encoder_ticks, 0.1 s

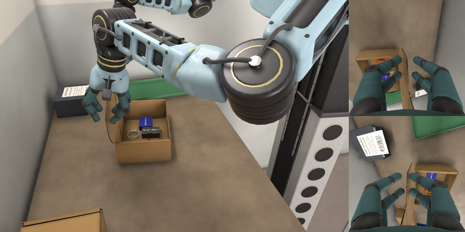R joints 33 32 -39 100 42 -91 -139, 515 -163 203, 23 12 -97, -97 4 -22, 14, tips 19 -18 129, 19 12 128, -19 13 128, -19 -13 128. L joints 45 34 -57 98 49 -84 -129, 514 126 197, 23 -12 -97, 97 2 23, 22, tips 19 20 131, 19 -18 130, -19 -18 130, -19 19 130. Torso joints 818. Base. Camera 393 693 554, -7 -83 -55, -100 8 -1
2420,2409,1609,3188,2526,1012,465,14,19,-18,129,19,12,128,-19,13,128,-19,-13,128,2557,2438,1402,3166,2600,1092,580,22,19,20,131,19,-18,130,-19,-18,130,-19,19,130,818,0,0,2048

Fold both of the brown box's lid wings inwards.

2404,2408,1600,3170,2514,1045,458,15,19,-17,130,19,11,129,-19,12,129,-19,-12,129,2546,2436,1395,3154,2588,1113,578,16,19,16,130,19,-12,129,-19,-12,129,-19,13,129,818,0,0,2048
